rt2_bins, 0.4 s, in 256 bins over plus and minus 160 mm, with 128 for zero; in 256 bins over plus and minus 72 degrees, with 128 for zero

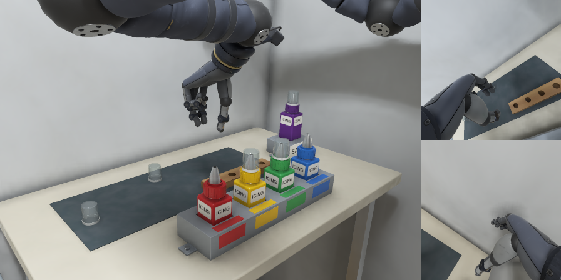R 681 -190 314, 0 0 -100, 100 0 0, 96, tips 15 -12 123, 21 106 124, 4 106 125, -13 107 122, -28 104 102. L 525 10 157, 0 1 -100, -100 0 0, 41, tips 15 -19 124, 24 -74 125, 6 -74 125, -10 -40 65, -22 -39 58. Camera 21 504 374, 67 -66 -34, -70 -72 0

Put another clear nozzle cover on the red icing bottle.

0 128 128 128 128 128 128 0 128 128 128 128 128 128 128 128 128 128 128 128 128 128 128 197 157 85 128 128 128 146 128 128 128 128 128 128 128 128 128 128 128 129 128 128 129
